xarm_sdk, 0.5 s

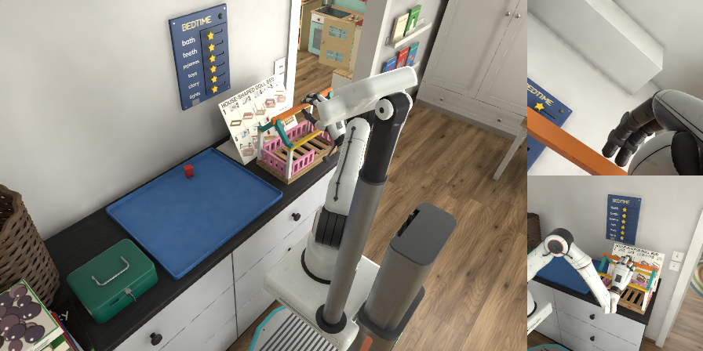R 508 -453 286, 100 -8 0, 0 -2 100, 31, tips 21 41 177, 34 92 178, 9 93 178, -14 57 94, -30 55 84. Base. Camera -237 675 1086, 49 -57 -67, -75 -66 2
arm.set_servo_cartesian([507.9, -453.2, 285.8, 90.0, -1.0, 85.2])
arm.set_gripper_position(191)
arm.move_thumb(20.8, 40.5, 176.7)
arm.move_index(33.9, 92.5, 177.9)
arm.move_middle(9.1, 92.5, 177.6)
arm.move_ring(-14.1, 57.1, 93.7)
arm.move_little(-30.3, 55.4, 84.3)
base.move(0.0, 0.0, 0.0)

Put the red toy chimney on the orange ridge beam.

arm.set_servo_cartesian([471.3, -436.3, 306.1, 89.9, 6.5, 84.7])
arm.set_gripper_position(194)
arm.move_thumb(21.0, 40.3, 176.7)
arm.move_index(33.8, 91.7, 177.9)
arm.move_middle(9.1, 93.3, 178.0)
arm.move_ring(-14.2, 56.8, 94.1)
arm.move_little(-29.5, 55.6, 84.0)
